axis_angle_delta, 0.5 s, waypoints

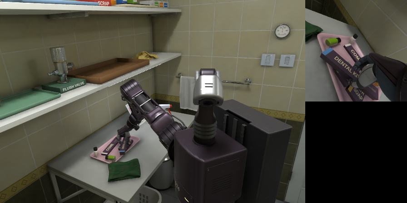R 174 -622 887, 0 0 -100, 93 -36 0, 25, tips 12 20 105, 20 58 106, 5 58 105, -8 34 55, -18 33 50. Base. Camera 368 444 1564, -32 -87 -37, -93 36 -4

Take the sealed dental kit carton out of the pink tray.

position: 0.0 0.0 1.2; gripper: 0.9; thumb: 0.1 1.0 -0.3; index: -0.1 -0.4 -0.1; middle: 0.0 -0.4 -0.1; ring: 0.0 0.0 -0.3; little: 0.1 0.0 -0.2
base: 0.0 0.0 0.0
